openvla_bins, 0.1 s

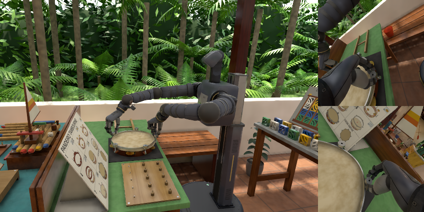R -290 163 1322, -8 97 22, -77 8 -63, 18, tips 15 29 125, 24 62 126, 6 62 126, -10 40 66, -22 39 59. L -19 175 1316, -7 95 30, 56 29 -78, 18, tips 15 -29 125, 24 -63 126, 6 -61 127, -10 -41 66, -21 -39 60. Base. Camera 581, 4 -96 -26

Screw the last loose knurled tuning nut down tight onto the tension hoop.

128 128 128 128 128 128 8 129 135 125 127 125 127 128 127 126 128 128 127 128 128 127 128 128 128 128 128 128 6 129 121 126 127 131 126 128 131 127 128 128 127 128 128 127 128 128 128
